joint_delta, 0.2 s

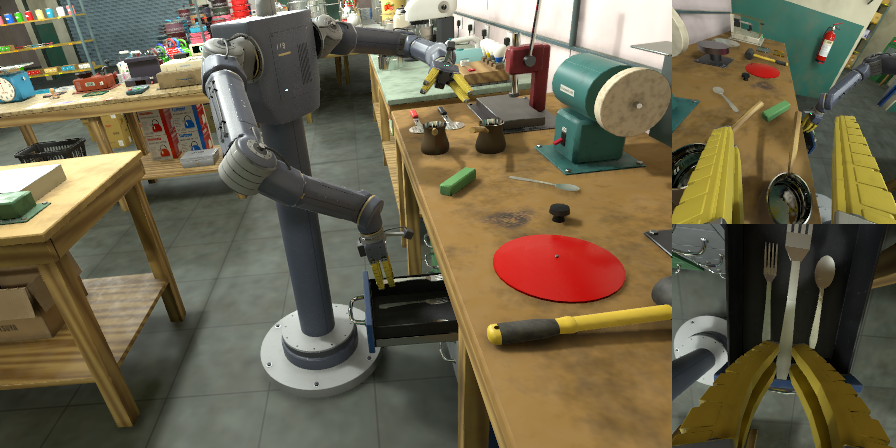R joints 65 41 -112 98 69 -57 -123, 510 -236 118, 14 9 -99, 54 -84 0, 13. L joints 36 75 -48 127 -68 26 -34, 501 232 531, 44 -85 -30, -79 -52 32, 110. Camera 1074 -1153 885, -54 70 -46, 82 56 -12

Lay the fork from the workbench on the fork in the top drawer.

R492494501494491503505495
